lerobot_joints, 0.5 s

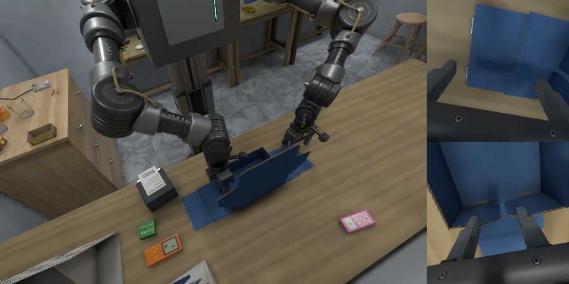R joints 79 12 -119 86 -58 -9 72, 492 -123 83, 1 0 -100, 100 4 1, 51. L joints 74 28 -113 89 -57 -12 151, 484 219 64, -1 -5 -100, 1 -100 5, 110. Torso joints 871. Base. Camera 849 -246 762, -62 20 -76, 43 89 -11
{"right_j1.pos": 79.4, "right_j2.pos": 12.3, "right_j3.pos": -118.8, "right_j4.pos": 86.3, "right_j5.pos": -58.1, "right_j6.pos": -8.7, "right_j7.pos": 71.9, "right_grip.pos": 47, "left_j1.pos": 74.2, "left_j2.pos": 27.9, "left_j3.pos": -113.0, "left_j4.pos": 89.3, "left_j5.pos": -57.1, "left_j6.pos": -11.8, "left_j7.pos": 150.5, "left_grip.pos": 100, "t1.pos": 870.6, "forward.pos": 0.0, "left.pos": 0.0, "turn_left.pos": 0.0}

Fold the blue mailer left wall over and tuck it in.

{"right_j1.pos": 78.1, "right_j2.pos": 12.2, "right_j3.pos": -119.4, "right_j4.pos": 85.3, "right_j5.pos": -57.1, "right_j6.pos": -9.0, "right_j7.pos": 71.1, "right_grip.pos": 48, "left_j1.pos": 70.1, "left_j2.pos": 25.6, "left_j3.pos": -114.2, "left_j4.pos": 81.3, "left_j5.pos": -53.1, "left_j6.pos": -11.4, "left_j7.pos": 146.5, "left_grip.pos": 100, "t1.pos": 869.2, "forward.pos": -0.1, "left.pos": 0.0, "turn_left.pos": 0.0}
